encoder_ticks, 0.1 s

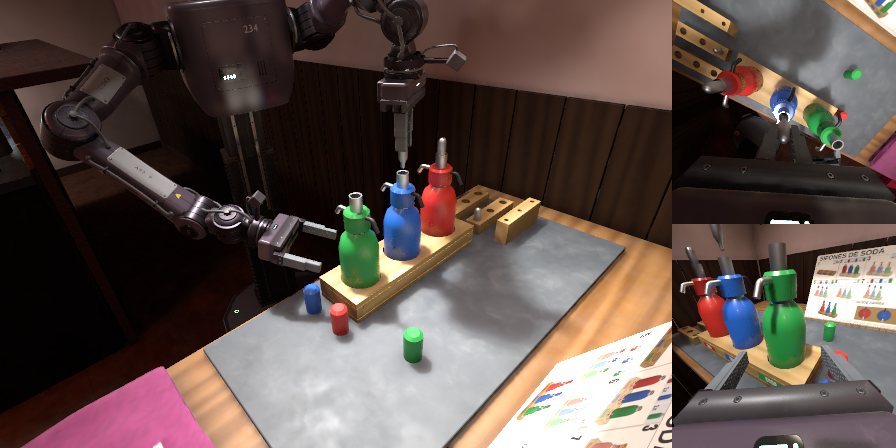R joints 69 37 -122 88 34 -3 -106, 580 -1 121, 63 75 -21, 77 -64 0, 104. L joints 122 17 -129 68 -75 39 -6, 600 178 316, 0 0 -100, 62 -78 0, 17. Torso joints 784. Base. Camera 1194 -212 585, -79 31 -53, 42 91 -8
2828,2467,660,3051,2437,2014,846,104,3440,2242,575,2824,1192,2489,1979,17,784,0,0,2048

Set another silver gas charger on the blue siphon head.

2829,2467,660,3050,2437,2014,846,104,3433,2247,576,2829,1198,2481,1983,11,784,0,0,2048
